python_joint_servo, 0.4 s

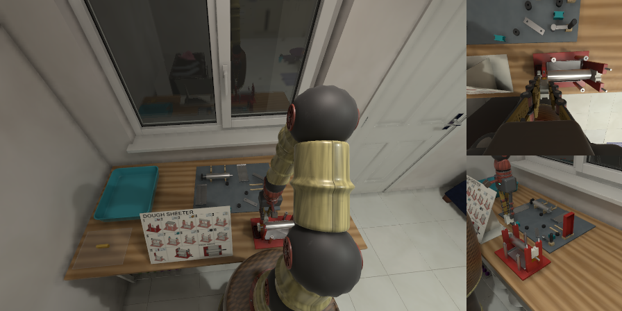R joints 30 7 34 125 1 13 -9, 332 -170 222, 1 0 -100, -38 -93 0, 18. Torso joints 378. Base. Camera 43 155 1089, 60 -31 -74, -46 -89 0
arm.servo_j([0.520, 0.126, 0.592, 2.189, 0.016, 0.226, -0.149])
arm.gripper.move(0.018)
torso.move(0.378)
base.move(0.000, 0.000, 0.000)

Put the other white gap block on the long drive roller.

arm.servo_j([0.523, 0.184, 0.572, 2.205, 0.034, 0.175, -0.172])
arm.gripper.move(0.000)
